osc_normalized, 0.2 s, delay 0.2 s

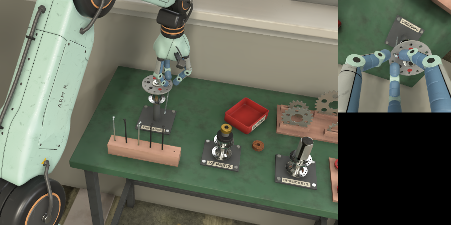R 421 -333 168, 0 0 -100, 41 91 0, 17, tips 0 -16 146, 14 8 146, -14 8 146. Camera -463 -165 872, 72 -14 -68, -15 -99 4

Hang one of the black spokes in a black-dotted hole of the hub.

[-0.234, 0.069, 0.000, 0.000, -0.001, 0.149, 0.76, 0.000, 0.000, 0.000, 0.000, 0.000, 0.000, 0.000, 0.000, 0.000]
